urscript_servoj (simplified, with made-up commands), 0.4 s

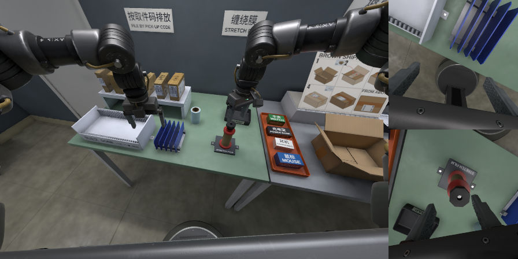R joints 120 24 -118 99 -71 24 138, 540 -206 215, 0 -1 -100, -42 91 0, 62. L joints 111 23 -100 103 -84 18 169, 513 169 212, 0 0 -100, 0 -100 0, 110. Torso joints 722. Base. Camera 129 -3 597, 67 -3 -74, -5 -100 0
right: servoj([2.0871, 0.4134, -2.0619, 1.7282, -1.2383, 0.4237, 2.4070])
right: rq_move(112)
left: servoj([1.9315, 0.4088, -1.7534, 1.7996, -1.4609, 0.3131, 2.9487])
left: rq_move(0)
set_torso([0.722])
set_base([0.000, 0.000, 0.0000])

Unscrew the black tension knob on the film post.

right: servoj([2.0767, 0.3815, -2.0506, 1.7095, -1.2311, 0.4277, 2.3728])
left: servoj([1.9314, 0.4098, -1.7532, 1.8002, -1.4607, 0.3132, 2.9485])
set_base([0.000, 0.000, 0.0002])
